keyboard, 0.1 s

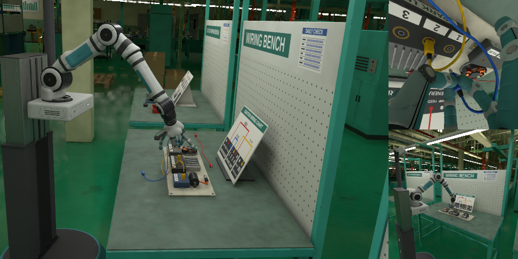R -42 597 1835, 27 86 43, 21 -49 85, 4, tips 0 -4 138, 89 -29 145, 12 6 142, -11 6 142, -89 -29 145. Base. Camera 1531, 2 27 96, 100 -6 0

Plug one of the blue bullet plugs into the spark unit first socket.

> f3 w1 i1 e1 x4 middle 0 0 -1 ring 1 0 0
